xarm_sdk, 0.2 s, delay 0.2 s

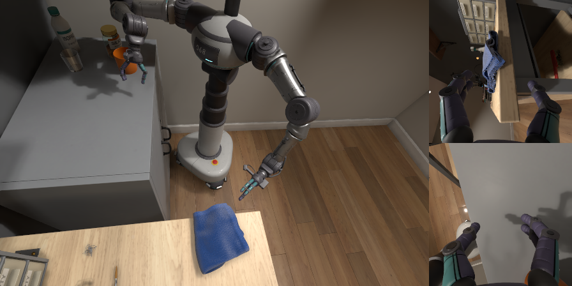R 340 -144 969, 43 20 -88, 54 -84 7, 53, tips 0 -33 96, 8 31 97, -8 32 97. L 373 394 804, 99 -12 -10, -10 1 -100, 72, tips 0 42 96, 8 -41 97, -8 -41 97. Camera 676 415 1480, -50 -28 -82, -61 79 10
right.set_servo_cartesian([340.3, -144.0, 968.7, 175.2, -28.0, 34.8])
right.set_gripper_position(541)
right.move_thumb(0.0, -32.7, 96.2)
right.move_index(7.6, 31.3, 96.7)
right.move_middle(-7.6, 31.8, 96.7)
left.set_servo_cartesian([373.1, 393.6, 804.2, -95.7, 0.0, -97.1])
left.set_gripper_position(733)
left.move_thumb(0.0, 41.9, 95.7)
left.move_index(7.6, -40.8, 97.0)
left.move_middle(-7.6, -41.4, 97.0)

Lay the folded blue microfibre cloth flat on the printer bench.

right.set_servo_cartesian([340.5, -144.1, 968.6, 175.2, -28.0, 34.8])
right.set_gripper_position(543)
right.move_thumb(0.0, -33.5, 96.2)
right.move_index(7.6, 31.5, 96.7)
right.move_middle(-7.6, 31.6, 96.4)
left.set_servo_cartesian([424.4, 385.2, 805.5, -93.0, -0.2, -105.3])
left.set_gripper_position(620)
left.move_thumb(0.0, 34.9, 96.6)
left.move_index(7.6, -34.6, 97.5)
left.move_middle(-7.6, -35.2, 97.5)
